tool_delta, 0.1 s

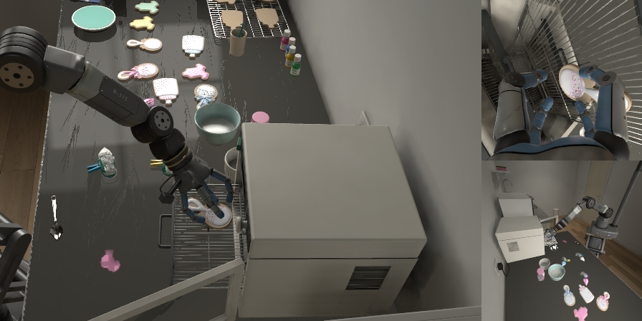R 29 958 747, 62 73 -30, -16 48 86, 65, tips 0 -37 122, 42 0 123, 0 41 123, -29 0 122. Camera 1102, 6 73 68, 100 -8 0

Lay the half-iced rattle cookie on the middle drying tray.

R500500500500500500518t500486501i508500500m500509500r479500502
